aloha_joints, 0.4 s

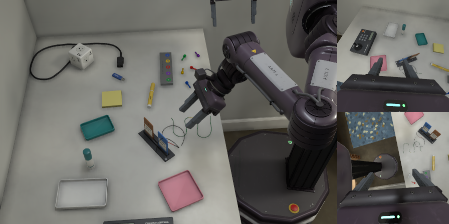R joints 169 8 -145 128 10 44 -54, 311 19 360, -15 32 -94, 99 9 -13, 110. L joints 108 80 -111 142 -84 -43 -8, 422 340 249, 60 30 -74, 39 -92 -6, 57. Torso joints 786. Base. Camera 365 1060 1156, 10 -62 -78, -99 -14 -1
[1.888, 1.393, -1.936, 2.473, -1.463, -0.742, -0.139, 0.52, 2.943, 0.146, -2.530, 2.235, 0.173, 0.763, -0.937, 1.00, 0.786, 0.000, 0.000, 0.000]

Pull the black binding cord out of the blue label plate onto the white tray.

[1.852, 0.997, -2.179, 2.352, -1.435, -0.775, 0.351, 0.38, 2.945, 0.148, -2.528, 2.233, 0.173, 0.767, -0.934, 1.00, 0.784, 0.000, 0.000, 0.000]
